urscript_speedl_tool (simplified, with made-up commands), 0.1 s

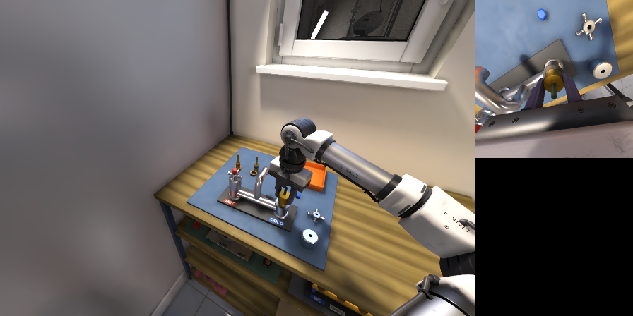R 149 425 391, 0 100 1, 70 0 -71, 35. Base. Camera 527, 0 58 82, 100 0 0

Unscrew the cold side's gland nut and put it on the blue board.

speedl(in_tool([-0.006, -0.005, -0.098, 0.00, 0.00, 0.00]), a=5)
rq_move(196)
set_base([0.000, 0.000, 0.00])
